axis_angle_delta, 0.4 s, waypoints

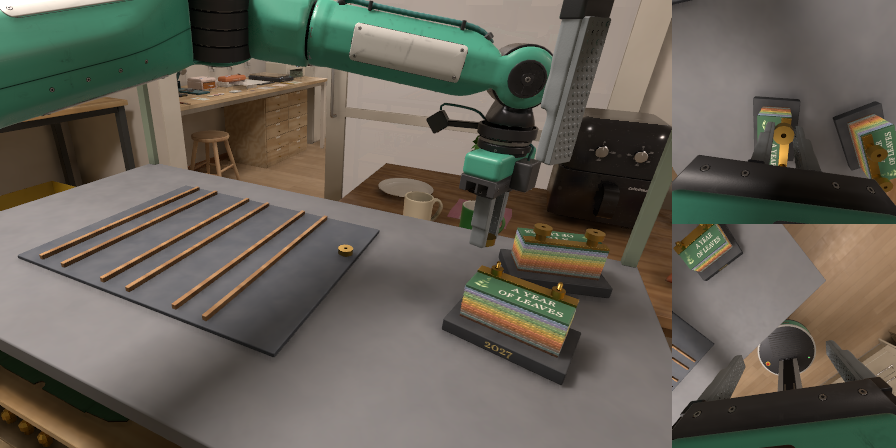R 498 -60 334, 0 0 -100, 0 -100 0, 110. L 718 194 136, -1 -1 -100, 97 25 -1, 25. Base. Camera 269 -131 387, 48 76 -43, 86 -51 4

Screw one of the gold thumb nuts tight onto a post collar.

right position: 0.0 0.0 0.0; rotation: -0.46 -0.89 0.05 0.1
left position: 0.7 -0.9 -1.2; rotation: 0.02 0.00 1.00 7.2; gripper: 1.5
base: 0.0 0.0 0.0
